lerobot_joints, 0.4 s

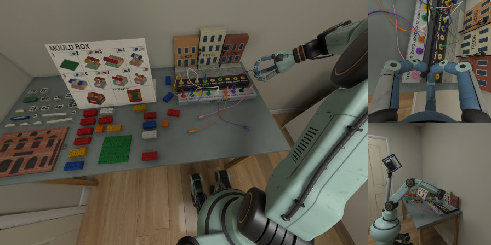R joints 40 27 78 49 82 -42, 508 -197 153, 31 60 -74, 95 -27 18, 5, tips 0 -13 131, 6 6 130, -6 8 130. Torso joints 139. Base. Camera 51 202 552, 49 -6 -87, -12 -99 0
{"j1.pos": 39.5, "j2.pos": 27.0, "j3.pos": 78.0, "j4.pos": 49.3, "j5.pos": 82.1, "j6.pos": -42.0, "grip.pos": 4, "thumb_x.pos": 0.0, "thumb_y.pos": -13.2, "thumb_z.pos": 131.4, "index_x.pos": 6.1, "index_y.pos": 6.5, "index_z.pos": 129.8, "middle_x.pos": -6.2, "middle_y.pos": 7.8, "middle_z.pos": 130.3, "t1.pos": 139.4, "forward.pos": 0.0, "left.pos": 0.0, "turn_left.pos": 0.0}

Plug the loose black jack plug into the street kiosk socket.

{"j1.pos": 36.9, "j2.pos": 48.4, "j3.pos": 49.2, "j4.pos": 64.2, "j5.pos": 89.7, "j6.pos": -35.6, "grip.pos": 0, "thumb_x.pos": 0.0, "thumb_y.pos": 2.5, "thumb_z.pos": 120.6, "index_x.pos": -7.8, "index_y.pos": -5.5, "index_z.pos": 115.1, "middle_x.pos": 7.8, "middle_y.pos": -6.2, "middle_z.pos": 115.3, "t1.pos": 139.4, "forward.pos": 0.0, "left.pos": 0.2, "turn_left.pos": 0.0}
